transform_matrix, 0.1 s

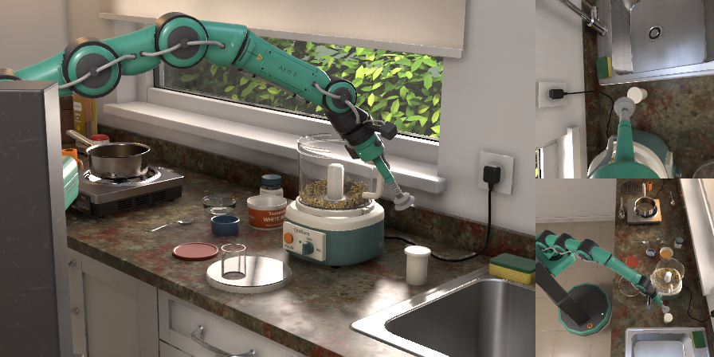R 296 -717 171, 18 -53 -83, -63 58 -51, 40. Camera -1426 -487 678, 97 3 -26, 3 -100 0
matrix: -0.754 -0.632 0.177 0.296 -0.614 0.583 -0.532 -0.717 0.233 -0.510 -0.828 0.171; gripper: 0.040

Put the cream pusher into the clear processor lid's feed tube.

matrix: -0.754 -0.632 0.177 0.296 -0.614 0.583 -0.532 -0.717 0.234 -0.510 -0.828 0.153
